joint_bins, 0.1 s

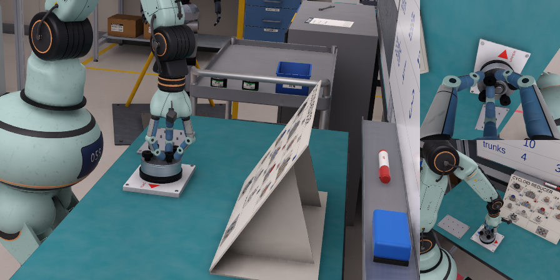R joints 29 15 129 9 29 158, 300 -177 82, 0 0 -100, -97 25 1, 23, tips 0 -20 146, 18 9 146, -16 10 146. Torso joints 262. Base. Camera 662 -1606 656, -17 92 -34, 98 20 5

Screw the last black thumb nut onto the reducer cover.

128 128 128 128 128 84 50 128 128 128 128 128 128 128 128 128 128 128 128 128
